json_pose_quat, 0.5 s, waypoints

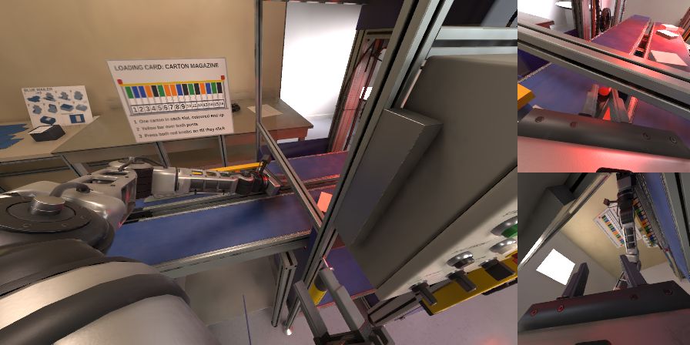R 252 43 1054, 47 84 26, -24 40 -88, 57. L 598 275 928, 88 -28 -38, -34 -93 -11, 21. Base. Head 36 38. Camera 110 51 1372, 64 46 -61, 59 -81 0
{"right": {"position": [0.252, 0.043, 1.054], "rotation": [0.792, -0.545, 0.273, -0.035], "gripper": 0.057}, "left": {"position": [0.598, 0.275, 0.928], "rotation": [0.052, 0.811, -0.174, 0.556], "gripper": 0.021}, "base": [0.000, 0.000, 0.000], "head": [0.628, 0.662]}

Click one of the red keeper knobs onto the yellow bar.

{"right": {"position": [0.252, 0.043, 1.055]}, "left": {"position": [0.507, 0.280, 0.934], "rotation": [0.067, 0.819, -0.136, 0.554], "gripper": 0.011}, "head": [0.626, 0.662]}
